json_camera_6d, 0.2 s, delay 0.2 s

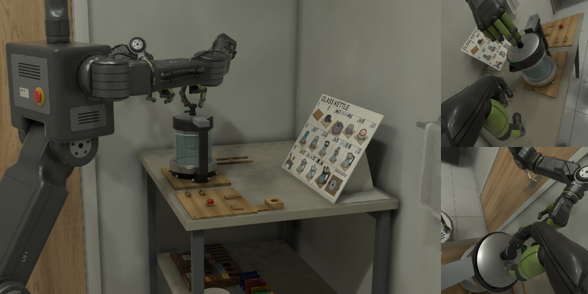R -90 -147 2139, -1 97 24, -89 -12 44, 34, tips 15 22 124, 24 71 125, 7 72 125, -10 40 66, -21 40 59. L -217 -154 2296, -2 97 25, -91 -12 40, 20, tips 17 -23 106, 17 -72 107, 6 -44 74, -10 -40 66, -21 -39 60. Base. Camera 623, 0 -97 -24
{"right": {"position": [-0.090, -0.147, 2.139], "rotation": [-0.460, 0.208, -0.863, -0.888, -0.123, 0.443], "gripper": 0.034, "thumb": [0.015, 0.022, 0.124], "index": [0.024, 0.071, 0.125], "middle": [0.007, 0.072, 0.125], "ring": [-0.010, 0.040, 0.066], "little": [-0.021, 0.040, 0.059]}, "left": {"position": [-0.217, -0.154, 2.296], "rotation": [-0.419, 0.215, -0.882, -0.908, -0.121, 0.402], "gripper": 0.020, "thumb": [0.017, -0.023, 0.106], "index": [0.017, -0.072, 0.107], "middle": [0.006, -0.044, 0.074], "ring": [-0.010, -0.040, 0.066], "little": [-0.021, -0.039, 0.060]}, "base": [0.000, 0.000, 0.000]}

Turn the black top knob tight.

{"right": {"position": [-0.090, -0.147, 2.139], "rotation": [-0.322, 0.222, -0.920, -0.947, -0.090, 0.309], "gripper": 0.021, "thumb": [0.015, 0.027, 0.124], "index": [0.024, 0.067, 0.125], "middle": [0.007, 0.064, 0.125], "ring": [-0.011, 0.040, 0.066], "little": [-0.021, 0.038, 0.059]}, "left": {"position": [-0.218, -0.154, 2.295], "rotation": [-0.419, 0.214, -0.882, -0.908, -0.120, 0.402], "gripper": 0.020, "thumb": [0.017, -0.022, 0.106], "index": [0.017, -0.072, 0.108], "middle": [0.006, -0.044, 0.074], "ring": [-0.010, -0.040, 0.066], "little": [-0.021, -0.039, 0.060]}, "base": [0.000, 0.000, 0.000]}
